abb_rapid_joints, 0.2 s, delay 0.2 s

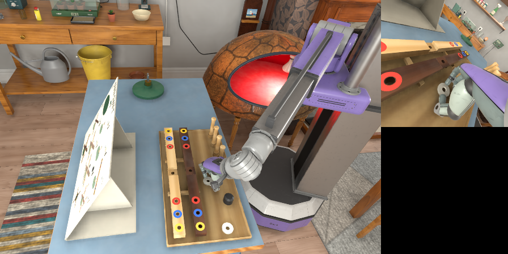R joints -68 80 282 -35 -95 114, 435 634 5, 0 0 -100, 72 -70 0, 9, tips 17 26 104, 18 67 105, 6 33 78, -8 29 70, -17 30 62. Torso joints 640. Camera 427 1177 730, 13 -73 -67, -97 -24 8
MoveAbsJ [-68.3,80.2,282.2,-34.7,-94.8,114.4], vmax, fine, tool0;
g_MoveTo 8.6;
Set_thumb [17.2,26.5,104.0];
Set_index [17.6,67.3,104.6];
Set_middle [6.5,32.7,77.6];
Set_ring [-8.1,29.1,70.5];
Set_little [-16.5,30.1,61.6];
Set_torso [640.4];

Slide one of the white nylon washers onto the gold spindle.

MoveAbsJ [-67.5,82.4,273.7,-35.1,-95.7,111.8], vmax, fine, tool0;
g_MoveTo 0.0;
Set_thumb [17.7,30.0,102.8];
Set_index [18.6,62.4,103.8];
Set_middle [6.5,32.2,74.8];
Set_ring [-8.1,28.9,65.9];
Set_little [-16.1,30.8,60.6];
